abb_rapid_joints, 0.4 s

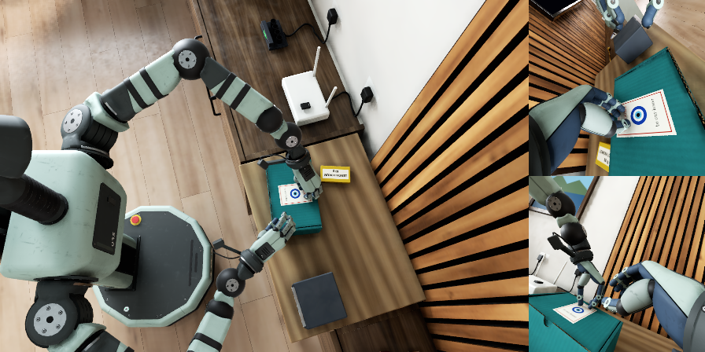R joints 86 41 63 114 -36 23 -80, 528 23 155, 38 78 -51, 66 16 73, 21, tips 12 22 104, 18 57 105, 3 56 105, -10 57 102. L joints 115 30 47 83 20 -20 -75, 601 119 86, 3 -4 -100, -61 79 -5, 14, tips 12 -27 104, 17 -53 105, 4 -53 105, -10 -54 102. Torso joints 660. Base. Camera 483 -204 1135, 1 33 -94, 100 -1 0
T_ROB_R: MoveAbsJ [85.8,41.0,62.6,114.0,-35.9,23.2,-80.1], vmax, fine, tool0;
T_ROB_R: g_MoveTo 21.5;
T_ROB_R: Set_thumb [12.4,22.5,104.1];
T_ROB_R: Set_index [18.1,56.6,105.2];
T_ROB_R: Set_middle [3.3,56.4,105.4];
T_ROB_R: Set_ring [-10.0,57.2,101.9];
T_ROB_L: MoveAbsJ [114.7,30.4,47.4,83.1,20.3,-19.8,-75.2], vmax, fine, tool0;
T_ROB_L: g_MoveTo 13.7;
T_ROB_L: Set_thumb [11.8,-26.7,104.4];
T_ROB_L: Set_index [17.5,-53.1,105.4];
T_ROB_L: Set_middle [3.6,-53.1,104.9];
T_ROB_L: Set_ring [-10.3,-53.6,102.4];
Set_torso [660.5];
Set_base [0.0,0.0,0.0];

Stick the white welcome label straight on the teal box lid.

T_ROB_R: MoveAbsJ [85.5,40.9,62.5,114.0,-36.1,23.2,-80.4], vmax, fine, tool0;
T_ROB_R: g_MoveTo 38.4;
T_ROB_R: Set_thumb [12.4,12.9,104.1];
T_ROB_R: Set_index [18.1,66.1,105.2];
T_ROB_R: Set_middle [3.3,65.9,105.4];
T_ROB_R: Set_ring [-10.2,66.6,101.9];
T_ROB_L: MoveAbsJ [114.7,31.4,49.7,83.4,22.9,-19.7,-76.4], vmax, fine, tool0;
T_ROB_L: g_MoveTo 33.7;
T_ROB_L: Set_thumb [9.0,-12.5,104.1];
T_ROB_L: Set_index [17.5,-61.3,105.4];
T_ROB_L: Set_middle [3.6,-61.3,104.9];
T_ROB_L: Set_ring [-10.3,-61.8,102.4];
Set_torso [662.2];
